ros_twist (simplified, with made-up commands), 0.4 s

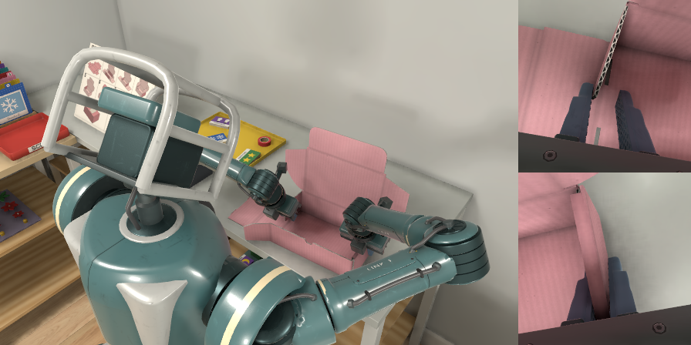R 530 -155 27, 43 3 -90, 9 -100 1, 9. L 493 78 41, 53 3 -85, 7 -100 1, 24. Base. Camera -253 -480 882, 60 53 -60, 65 -76 -2

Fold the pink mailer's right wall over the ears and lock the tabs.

right_twist: {linear: {x: 0.000, y: 0.000, z: 0.000}, angular: {x: 0.00, y: 0.00, z: 0.00}}
right_gripper: {position: 0.008}
left_twist: {linear: {x: -0.048, y: 0.027, z: 0.095}, angular: {x: 0.03, y: -0.08, z: -0.42}}
left_gripper: {position: 0.024}
cmd_vel: {linear: {x: 0.000, y: 0.000}, angular: {z: 0.000}}
